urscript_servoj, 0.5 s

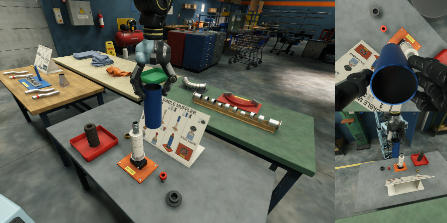R joints 19 14 -1 108 0 58 -134, 602 -201 455, 0 0 -100, -40 92 0, 65, tips 0 -41 175, 30 35 177, 0 47 178, -30 36 177. Torso joints 584. Base. Camera 136 -439 702, 79 30 -54, 38 -92 4
servoj([0.3374, 0.2464, -0.0205, 1.8773, 0.0048, 1.0176, -2.3457])
rq_move(147)
set_thumb([0.000, -0.041, 0.175])
set_index([0.030, 0.035, 0.177])
set_middle([0.000, 0.047, 0.178])
set_ring([-0.030, 0.036, 0.177])
set_torso([0.584])
set_base([0.000, 0.000, 0.0000])

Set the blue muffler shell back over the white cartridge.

servoj([0.2519, 0.1935, 0.0285, 1.9390, -0.0026, 1.0158, -2.2098])
rq_move(172)
set_thumb([0.000, -0.027, 0.172])
set_index([0.030, 0.030, 0.176])
set_middle([0.000, 0.033, 0.176])
set_ring([-0.030, 0.031, 0.176])
